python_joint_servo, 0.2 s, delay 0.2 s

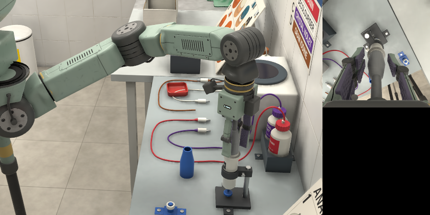R joints -35 110 79 74 73 106 166, 795 -48 173, 0 0 -100, -49 -87 0, 46. Torso joints 581. Base. Camera 769 -941 824, -13 84 -53, 99 16 0
arm.servo_j([-0.610, 1.925, 1.376, 1.288, 1.274, 1.843, 2.897])
arm.gripper.move(0.046)
torso.move(0.581)
base.move(0.000, 0.000, 0.000)

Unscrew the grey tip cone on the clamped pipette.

arm.servo_j([-0.615, 1.925, 1.373, 1.298, 1.272, 1.843, 2.897])
arm.gripper.move(0.014)
